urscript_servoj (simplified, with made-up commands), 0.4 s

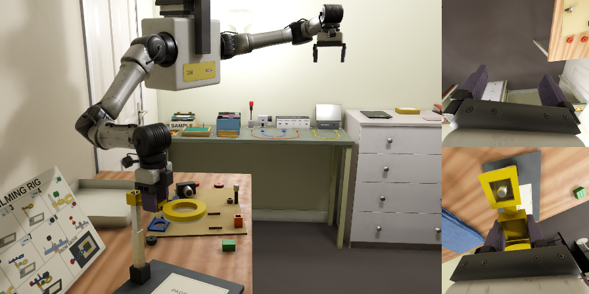R joints 10 52 4 82 51 -98 161, 428 -603 268, 0 0 -100, -18 98 0, 40. L joints 103 53 -87 101 -79 97 -26, 522 280 592, 4 -7 -100, -97 -25 -2, 94. Torso joints 735. Base. Camera 1120 -1256 691, -57 77 -28, 81 59 0
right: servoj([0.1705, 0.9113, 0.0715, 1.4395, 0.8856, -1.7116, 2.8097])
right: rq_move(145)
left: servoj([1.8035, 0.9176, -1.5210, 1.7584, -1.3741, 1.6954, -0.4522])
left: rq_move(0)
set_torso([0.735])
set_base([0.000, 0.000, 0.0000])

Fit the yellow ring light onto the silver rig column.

right: servoj([0.1653, 0.8581, 0.0403, 1.3518, 0.8355, -1.6144, 2.7672])
right: rq_move(172)
